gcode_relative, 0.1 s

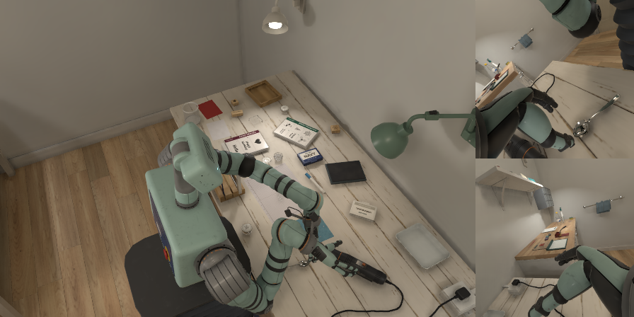R 419 -274 318, 87 -8 -49, -11 -99 -3, 81, tips 13 -10 103, 18 89 104, 3 90 105. L 398 -103 89, -11 0 -99, 20 98 -2, 54, tips 13 -6 105, 18 -73 105, 4 -73 105. Base. Camera -72 -748 1462, 23 64 -74, 92 -40 -6

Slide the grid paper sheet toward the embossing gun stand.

T2 G91 G1 X-1.2 Y-0.5 Z-0.4 A0.0 B0.0 C0.0 S54.3
